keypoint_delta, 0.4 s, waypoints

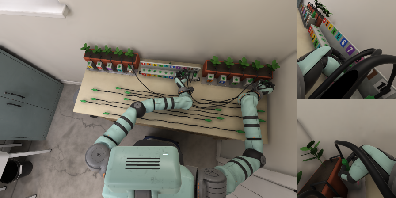R 590 862 338, 29 35 89, 95 -1 -31, 2, tips 17 29 90, 15 49 91, 6 38 53. L 132 874 423, 49 12 86, 87 -5 -49, 2, tips 16 -28 90, 15 -48 92, 6 -38 53. Base. Camera 940, -10 96 28, 99 10 0

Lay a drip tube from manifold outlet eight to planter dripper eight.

R498506504504500499496500501t500512494i503487492m500499500 L494504507515500487525500485t500486493i503514491m500500500 B500500500
